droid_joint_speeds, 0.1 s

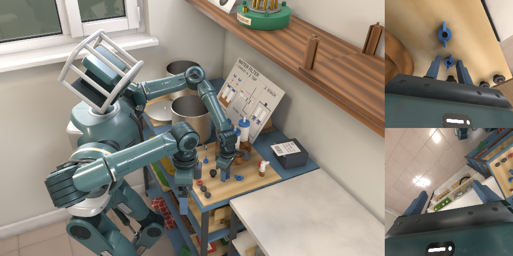R joints -5 127 29 106 -48 97 -149, 347 -333 350, 0 0 -100, 0 100 0, 110. L joints 104 19 -126 89 -74 60 36, 486 96 22, 1 0 -100, -42 -91 -1, 38. Torso joints 381. Base. Camera 407 -1049 1108, -5 81 -59, 100 6 0

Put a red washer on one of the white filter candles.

[0.00, 0.00, 0.00, 0.00, 0.00, 0.00, 0.00, 0.00, 0.06, 0.02, 0.03, 0.03, 0.04, 0.06, -0.01, 0.65, 0.000, 0.000, 0.000, 0.00]
